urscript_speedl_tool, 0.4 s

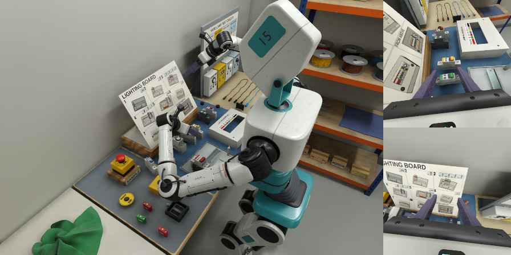R -21 608 1158, -61 74 28, 51 10 85, 66. L -29 852 983, 38 72 58, 84 -1 -55, 66. Base. Camera 926, -1 65 76, 100 2 0

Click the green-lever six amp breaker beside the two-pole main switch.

speedl(in_tool([0.000, 0.000, 0.000, 0.00, 0.00, 0.00]), a=5) # right
rq_move(123) # right
speedl(in_tool([-0.004, 0.001, 0.010, 0.00, 0.00, 0.00]), a=5) # left
rq_move(203) # left
set_base([0.000, 0.000, 0.000])
